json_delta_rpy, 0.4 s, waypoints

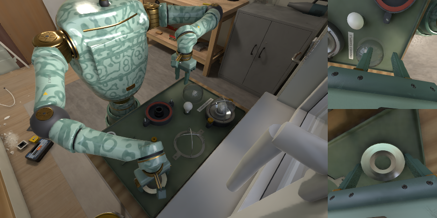R 592 -236 24, 0 0 -100, -20 -98 0, 101. L 370 163 147, 0 0 -100, -100 1 0, 45. Base. Camera 758 -354 649, -47 47 -75, 71 70 0

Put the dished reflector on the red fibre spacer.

{"right": {"position": {"x": -23.3, "y": 25.7, "z": 32.7}, "rotation": {"roll": -0.1, "pitch": -0.1, "yaw": 0.0}, "grip": 0.86}, "left": {"position": {"x": -0.1, "y": 0.0, "z": 0.1}}, "base": {"forward": -0.1, "left": 0.1, "turn_left": 0.0}}
